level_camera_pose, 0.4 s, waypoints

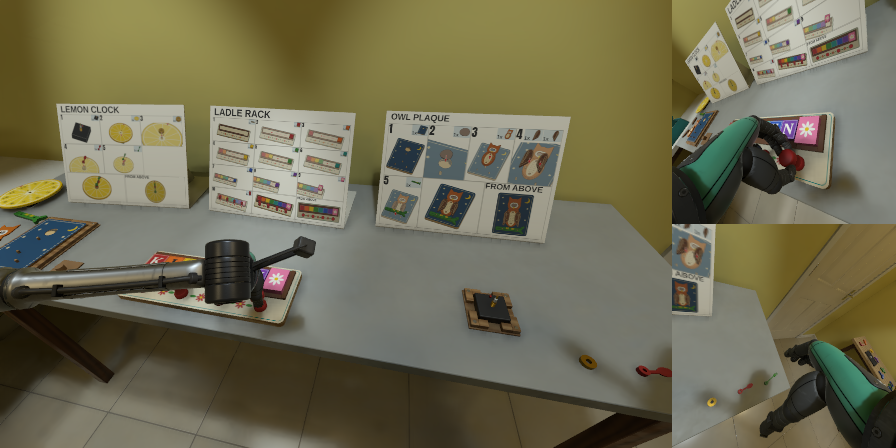R 474 223 183, 0 100 -1, 84 1 54, 96, tips 15 -12 123, 21 106 124, 4 106 125, -13 107 122, -28 104 102. L -165 434 322, 0 100 4, 44 4 -90, 20, tips 16 -30 123, 23 -65 125, 6 -64 123, -10 -40 64, -21 -39 58. Base. Head 11 32. Camera 493, -2 63 77, 100 3 0
R619556296500600499584501554096t500500500i500500500m500500500r500500500l500500500 L459609331500600504544504410020t500500500i500500500m500500500r500500500l500500500 B500500500 E500500

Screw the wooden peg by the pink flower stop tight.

R618556296 L458609331500600504534504406004t502476491i498514496m500511497r500500497l501499497
